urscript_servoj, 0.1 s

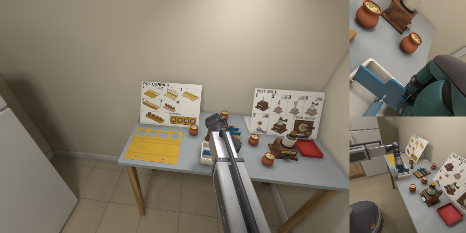R joints -5 90 121 -37 -98 95, 645 -62 885, -5 0 -100, -6 -100 0, 0, tips 15 39 121, 23 52 120, 6 52 123, -8 28 64, -17 31 56. Torso joints 584. Camera 40 179 1577, 79 7 -61, 9 -100 0
servoj([-0.0821, 1.5733, 0.121, -0.6390, -1.7035, 1.6520])
rq_move(255)
set_thumb([0.015, 0.039, 0.121])
set_index([0.023, 0.052, 0.120])
set_middle([0.006, 0.052, 0.123])
set_ring([-0.008, 0.028, 0.064])
set_little([-0.017, 0.031, 0.056])
set_torso([0.584])

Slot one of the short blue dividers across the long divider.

servoj([-0.0816, 1.5586, 0.115, -0.6366, -1.6701, 1.6765])
set_thumb([0.016, 0.050, 0.117])
set_index([0.022, 0.048, 0.119])
set_middle([0.005, 0.046, 0.120])
set_ring([-0.008, 0.028, 0.063])
set_little([-0.016, 0.031, 0.057])
